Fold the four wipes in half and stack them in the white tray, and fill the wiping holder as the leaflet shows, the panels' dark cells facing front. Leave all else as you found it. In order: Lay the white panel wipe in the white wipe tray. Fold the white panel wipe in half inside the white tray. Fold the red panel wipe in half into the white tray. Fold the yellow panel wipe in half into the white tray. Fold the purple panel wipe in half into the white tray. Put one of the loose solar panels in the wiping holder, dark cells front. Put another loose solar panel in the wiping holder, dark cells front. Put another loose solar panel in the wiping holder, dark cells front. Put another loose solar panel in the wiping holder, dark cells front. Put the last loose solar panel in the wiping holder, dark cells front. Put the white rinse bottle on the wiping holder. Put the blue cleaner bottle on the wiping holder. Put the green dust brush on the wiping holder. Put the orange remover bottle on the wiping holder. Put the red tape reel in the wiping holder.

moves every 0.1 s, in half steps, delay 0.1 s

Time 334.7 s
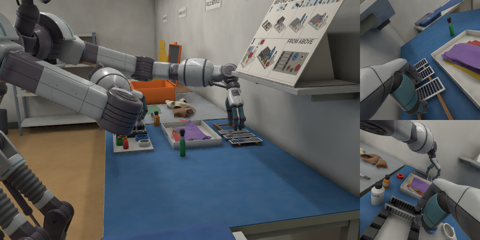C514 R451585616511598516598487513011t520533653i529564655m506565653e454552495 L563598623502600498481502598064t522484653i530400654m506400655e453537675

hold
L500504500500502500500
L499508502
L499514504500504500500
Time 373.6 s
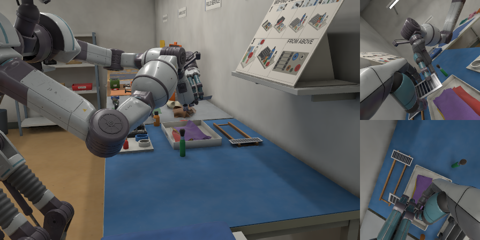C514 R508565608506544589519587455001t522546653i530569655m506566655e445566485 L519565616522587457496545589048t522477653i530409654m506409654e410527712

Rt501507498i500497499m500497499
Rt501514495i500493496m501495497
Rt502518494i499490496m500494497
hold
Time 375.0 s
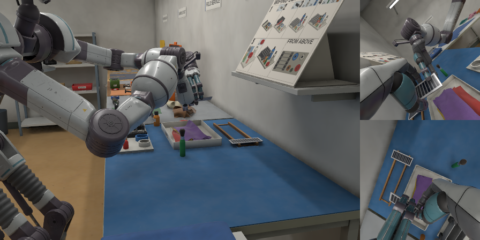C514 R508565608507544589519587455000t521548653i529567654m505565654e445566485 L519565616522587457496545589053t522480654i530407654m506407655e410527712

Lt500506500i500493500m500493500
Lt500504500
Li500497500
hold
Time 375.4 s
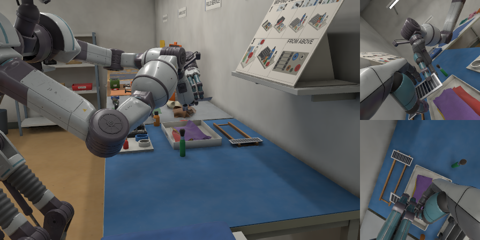C514 R508565608506544589519587455000t521548653i529567654m505565654e445566485 L519565616522587457496545589065t522485654i530401654m506400655e410527712

hold
Rt501516494i500490496
hold
Lt500499500
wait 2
L499494504
L498484509
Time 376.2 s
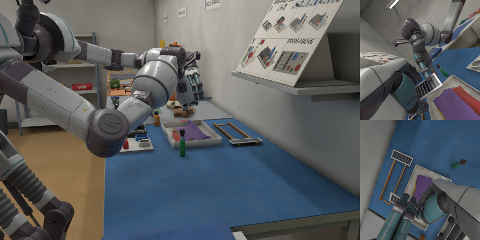C514 R508565608506544589519587455000t521548653i529566654m505565654e445566485 L519564616522587457496545589064t522484654i530400654m506400655e410527712

R500498497 L499472514
R498498496 L499468517
R490496497497496497500 L505472517502500501500
R481496498492490494500 L508482512503498503500
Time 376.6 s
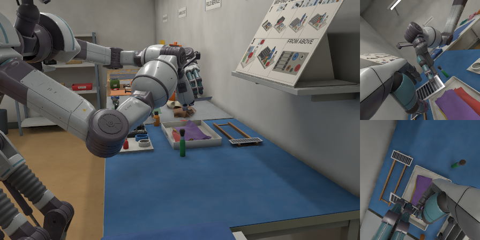C514 R507565607506545589520587455000t521548653i529566654m505565654e445565484 L519559619522588457496545589064t522484654i530400654m506400655e409525713

R473496501489484488500 L517494508506498502500
R463496504487480484500 L521504506507498503500
R459496506485480483500 L523508506509498505500
R458496504484478485500 L522508505509498505500
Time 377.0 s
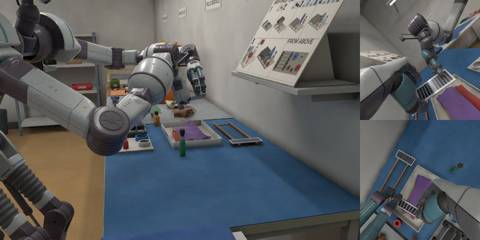C514 R500564607500553585535580451000t521548653i529566654m505565654e447563482 L523559621520590462493540591064t522484654i530400654m506400655e413526711

R458494504484478485500e513474490 L523508503507498503500e523502488
R458494504485478483500 L522508505507498503500
R458496504485478483500 L522508505509498505500
R458496504485478483500 L522508505509498505500
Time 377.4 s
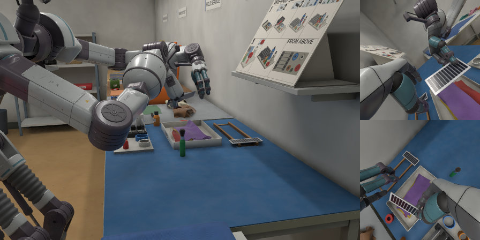C514 R491564608494563578552568449000t521548653i529566654m505565654e449558481 L528561622517593467491535593064t522484654i530400654m506400655e418527709

R459496506484478485500 L523508506507498503500
R458494507484478485500 L523508506507498503500
R458494507485478483500e516470500 L522510505509498505500
R457496506485478483500t500516494e517466498 L522508505509498505500
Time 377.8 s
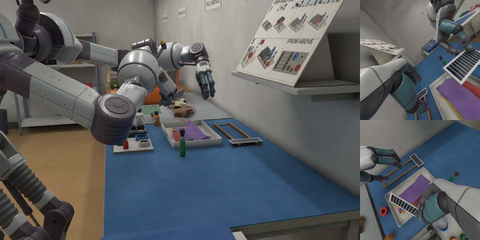C514 R482563609491572569568555452000t521548653i529566654m505565654e452553481 L532563624514595473488529595064t522484654i530400654m506400655e423529705

R458494504485478483500e522448495 L523508503507500503500
R457496506484478485500e525434495 L523508503507498503500
R458500504484478485500e521442499 L522510505509498502500
R455506505484478485500e515464507 L519510505509498502500
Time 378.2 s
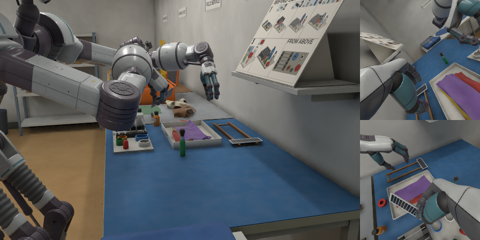C514 R473563610490580559581540458000t521548653i529566654m505565654e457541480 L537564625512597478487524596064t522484654i530400654m506400655e428529702

R455512505485478483500e510478513 L517512504507498503500
R457514506485478483500e510478513 L517514504507498503500
R457518506484478485500 L516514503506500502500
R457520506484478485500 L516516503506500502500
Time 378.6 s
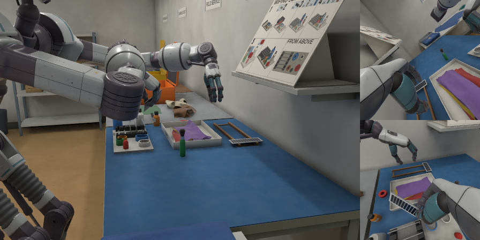C514 R464566610492587549590527467000t521548653i529566654m505565654e458537482 L540567626510598482486519597064t522484654i530400654m506400655e431530700

R455520508485478483500 L517516504506498502500
R457520506485478483500 L516516503507498503500
R455520505485478483500e510472523 L516514505507498503500
R455520505485478483500 L516514503506498502500
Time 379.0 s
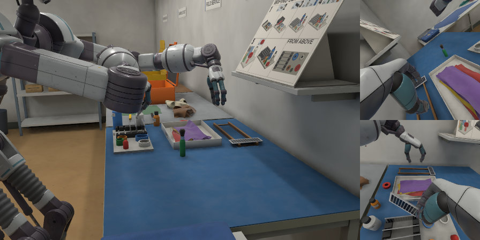C514 R454571611497593536598510481000t521548653i529566654m505565654e460532488 L544571627507599487484514598064t522484654i530400654m506400655e435531696

R454518506484478485500 L516516503506498502500
R457520506484480485500 L516516503506500502500
R457520506485478483500e502500535 L516514505506500502500
R455520505485478483500e496522533 L517516504507498503500
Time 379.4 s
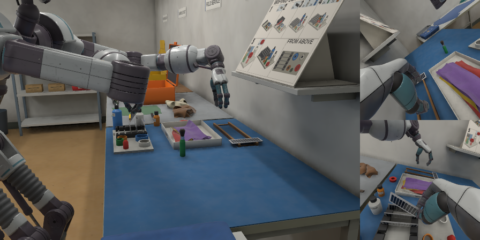C514 R445575612504597526600496497000t521548653i529566654m505565654e462529494 L547574628505599491483509598064t522484654i530400654m506400655e439532693

R454520506484478485500e492536535 L516516503506498505500
R457520506484480485500e489538535 L516514503506498502500
R465524505487484487500e487544526 L513514503506498502500
R475524505493488489500e483548515 L512510502
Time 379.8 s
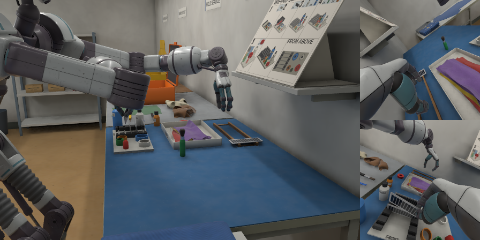C514 R437579613511598517599487511000t521548653i529566654m505565654e461535500 L550577628503600495482505598064t522484654i530400654m506400655e441532690

R487524503497492495500e483546502 L509508502504500501500
R500524500e484540495 L509506502
R506526499e485540490 L506506499
R507526501e485538490 L504506501502500501500
